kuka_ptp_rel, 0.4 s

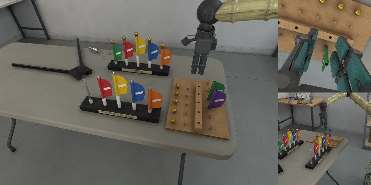R joints 139 55 43 106 114 79 -11, 696 -370 964, 0 0 -100, 75 -66 0, 34. Torso joints 496. Camera 235 129 1394, 68 -31 -66, -45 -89 -5

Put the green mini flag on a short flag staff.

PTP_REL {A1 2.83, A2 9.05, A3 -4.43, A4 2.49, A5 -5.64, A6 1.54, A7 -4.21}
